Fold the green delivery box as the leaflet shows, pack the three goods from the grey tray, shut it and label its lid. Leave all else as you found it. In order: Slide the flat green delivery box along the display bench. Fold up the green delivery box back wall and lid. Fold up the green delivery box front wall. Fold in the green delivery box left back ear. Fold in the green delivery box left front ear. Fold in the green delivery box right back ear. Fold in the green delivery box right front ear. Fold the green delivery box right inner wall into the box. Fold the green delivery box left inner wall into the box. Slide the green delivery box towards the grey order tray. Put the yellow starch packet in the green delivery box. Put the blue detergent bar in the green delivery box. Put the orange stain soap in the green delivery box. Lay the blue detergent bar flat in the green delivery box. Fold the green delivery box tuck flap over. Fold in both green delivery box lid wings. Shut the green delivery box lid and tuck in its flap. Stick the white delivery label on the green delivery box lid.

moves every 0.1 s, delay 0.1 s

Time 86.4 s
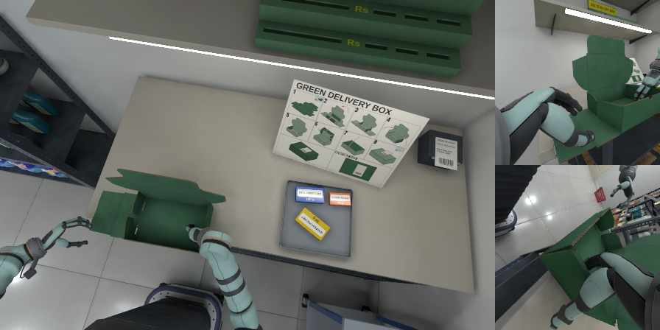C570 R470744278524593528404517524080t512489603i518589604m503590605e505730202 L377732275579561500477530408039t513487604i518435605m503434605e304721190

R501498501498501497500 L489510486481487486500
R501498501498501497500 L490514484481490485500
R501498502498501498500 L491518482481491484500e507501476
R501498502498501498500 L492521481481491484500e509503476
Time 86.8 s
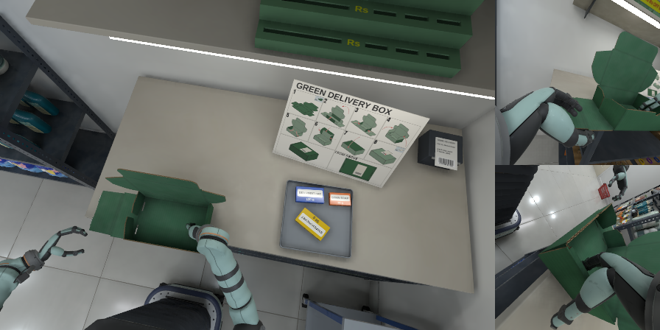C570 R470743279528593524406522524080t512489603i518589604m503590605e505729205 L372738268591542500498504400039t513487604i518435605m503435605e304720178

R501498502498501497500 L493523483483491484500e512504477
R501498501498501498500 L497531490490486487500e526515475
R500498501498501498500 L501536496497482492500e541523474
L503527498500486496500e534518482
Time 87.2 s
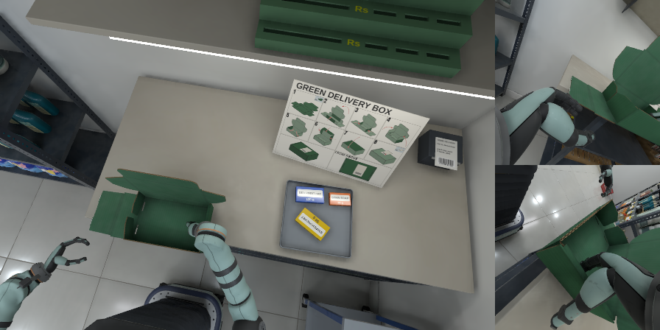C570 R470743280531593521407526525080t512489603i518589604m503590605e505727208 L370750264597522511515482403039t513487604i518435605m503435605e312724167

R501498500 L502512499500493498500
L501504500
hold
L500499499
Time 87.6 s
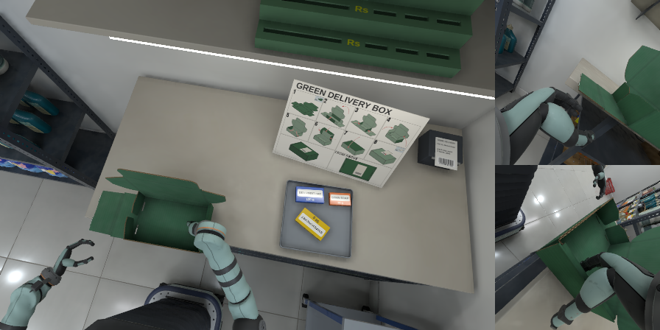C570 R471743280532593520407527525080t512489603i518589604m503590605e505726209 L371755264596519521524482405039t513487604i518435605m503435605e321729162

hold
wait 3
R501499498
hold
hold
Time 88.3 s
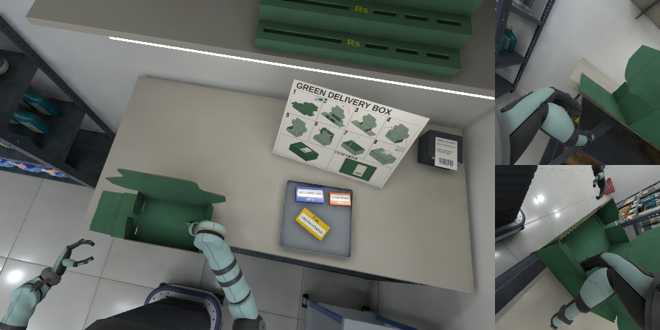C570 R471743280532593520407527525080t512489603i518589604m503590605e505726209 L371755264596519520524482405039t513487604i518435605m503435605e321729162

hold
R498503499e494503499 L502484499t499506500i500494500m500494500
R495508499 L504471499t499511500i500488500m500488500
R497509499 L507471501499504500500t500516500i500484500m500484500
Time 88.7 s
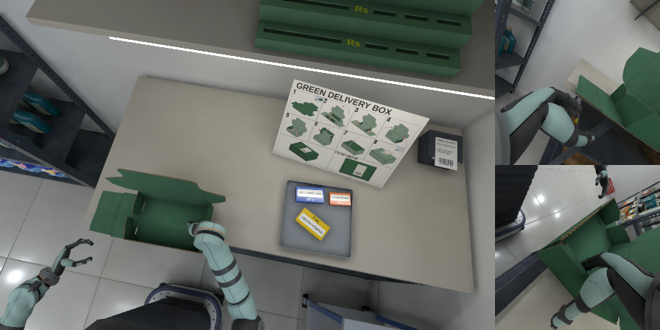C570 R470745280532593520407527525080t512489603i518589604m503590605e504727208 L371751264596520520524482405044t513489604i518432605m503432605e319728162

R499508499 L511476503497509499500t500518499i500485500m500482500
R500506499 L514481506495513499500t500514499i500490500m500486500
L516484508493515499500i500492499e480494537
R501505501t501500500 L517486509493516498500e483494539
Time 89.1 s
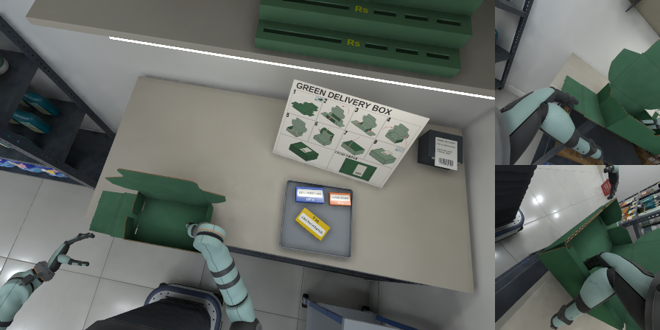C570 R469746280531593520407525525080t512489603i516588605m503590605e503728207 L376742265598520505510476403081t512509604i518414605m503412605e309723171

Ri502502499 L517486509493517498500e485493541
L517487508493516499500
Ri502503499 L519489508494514499500
Rt500501500 L525494508497509500500
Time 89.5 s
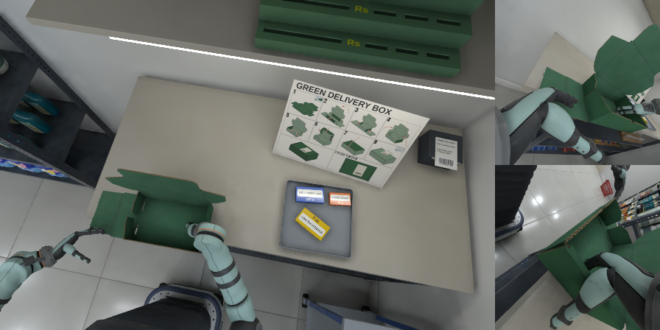C570 R469746280530593520406525525080t513489603i517587605m503589605e503729207 L384737267596517479486466407081t512510603i518412605m503411605e303720188

Ri503504499 L531500508
Ri503505498 L534502512502501500500
L535503515503501499500
L533504511504500499500
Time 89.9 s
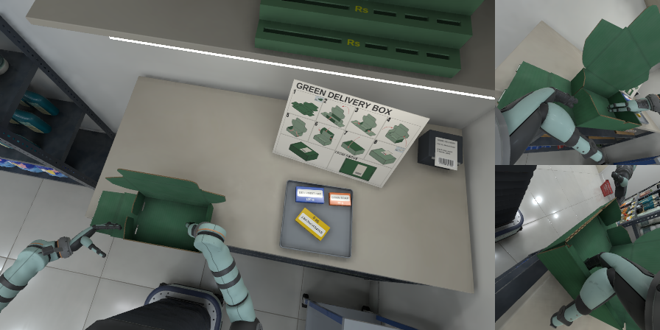C570 R469746280530593520406525525080t513490603i517588605m503590605e503729207 L397737272595516473480466408081t512510603i518412605m503411605e306723201

Ri503505498 L529504503504500499500e521516507
L525503496503500499500e519514500
Ri503506498 L524503491503500499500
Rt500501500 L521502486
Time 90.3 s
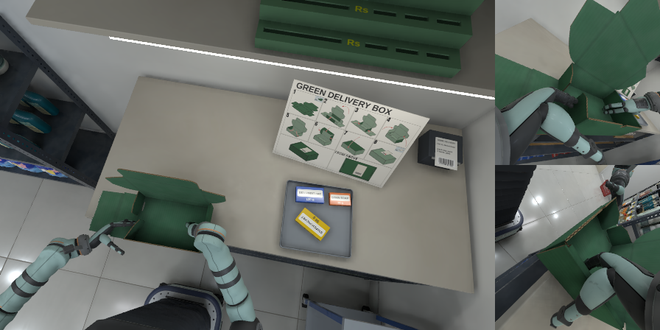C570 R469746280530593521406525525080t513490603i517587605m504590605e503729207 L410739272595516473479471407081t512510603i518412605m503411605e316729205

Ri503506498 L517501482
Ri503506498 L513501479
R500505500499500497500t500499500 L509501479
L505500486
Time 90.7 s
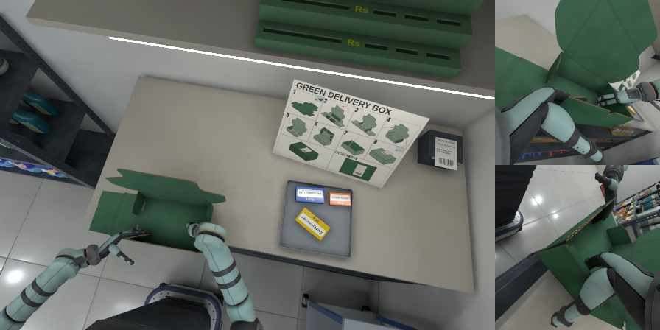C570 R470746280530593521406525525080t513491603i518589604m504590605e503728207 L417740264595516474479472406081t512510603i518412605m503410605e320733201

L500499498
Ri503505498 L492498515
L484496528
Ri503504498 L475495528498500501500e486488518
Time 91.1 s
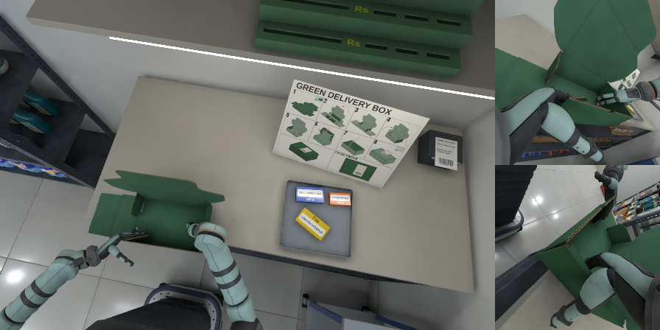C570 R470746280530593520406525525080t513490603i518590604m504590605e503728207 L415740266595516474479472406081t512510603i518412605m503410605e319733200

L467493520497499501500
L462491506496499501500
L462491495495499501500
L477494495497500501500
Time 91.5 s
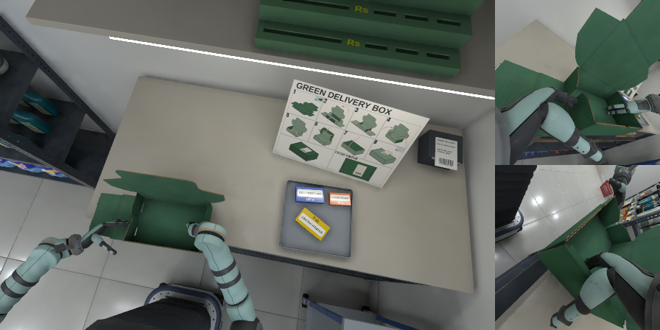C570 R469746280530593520406525525080t513490603i518589604m503589605e503728207 L400737273595516474480467408081t512510603i518412605m503410605e311726204

Ri502505498 L493497498
hold
hold
hold
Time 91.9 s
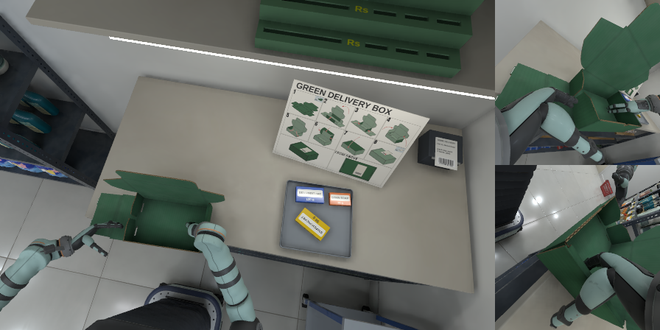C570 R469746280530593520406525525080t513490603i518589604m503590605e503728207 L397736272595517473480465408081t512510603i518412605m503410605e307722202

hold
L500500501
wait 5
Ri502505497
Ri502505497
Ri502505497
Ri502505497
Lt500499500i500502500m500501500
L493499499t500494501i500507501m500507500
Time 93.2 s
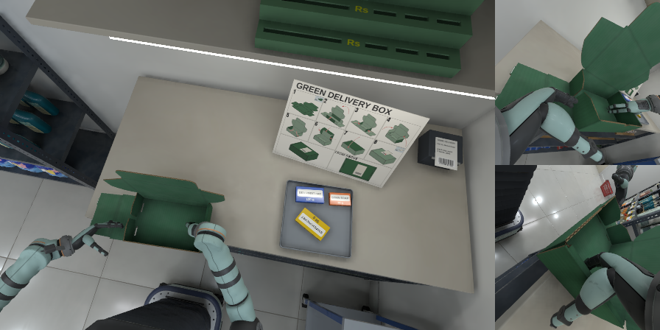C570 R469746280530593520406525525080t513490603i518589604m503590605e503728207 L397737272595516473480465408081t512510603i518412605m503410605e307722202

Ri501506497 L484499497t500489501i500512500m500512500
Ri501506497 L478498495t500485501m500512500
Ri501506497 L477499494t500487500m500512500
Ri502507496 L478501493501498501500t500489500i500506499m500512500
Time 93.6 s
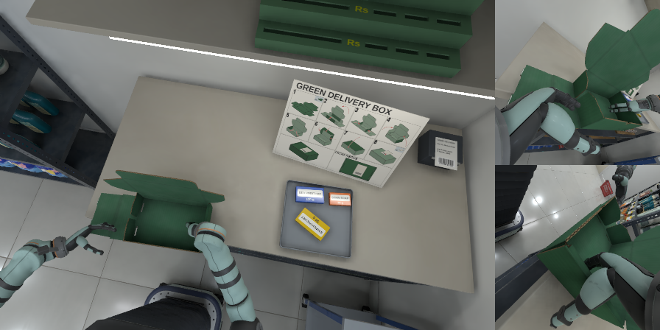C570 R469746280530593520406525525080t513490603i518589604m503590605e503728207 L391737271595516473480465408064t513500605i518425606m503421605e304720199

Ri502507496 L479504492504494502500t500495500m500511500
Ri502508496 L479506491505493502500t500495500i500506500m500505500
Ri502508496 L479506490506493502500t500496500i500505500m500503500
Ri502508496 L481507490506492502500t500495500m500502500
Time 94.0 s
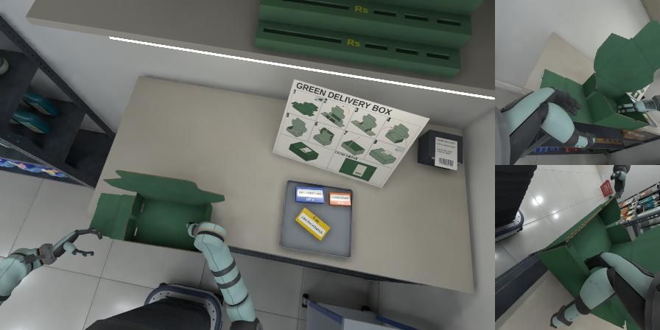C570 R469746280530593520406525525080t513490603i518589604m503590605e503728207 L381739268596520481487469406045t512490605i518431605m504433605e302719189

Ri502508496 L483510490506490502500t500501500i500501500m500501500
Ri502508495 L484511490507490502500t500497500i500503500m500502500
Ri502509495 L485511490507490502500t501484497i500511499m500506499
Ri502509495m501499500 L490515493504489501500t500498500i500501500m500501500
